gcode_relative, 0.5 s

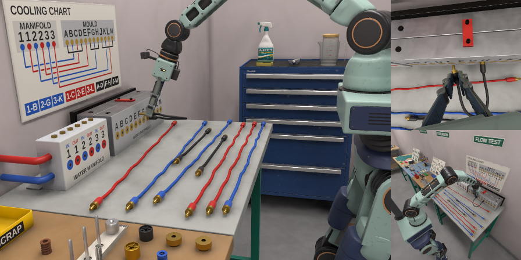R 699 -94 110, 37 8 -93, 23 -97 0, 16. Base. Camera 185 1081 398, 28 -92 -28, -96 -28 -3

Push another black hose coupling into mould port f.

G91 G1 X5.4 Y-13.7 Z-33.3 A0.0 B-0.2 C-12.3 S0.0
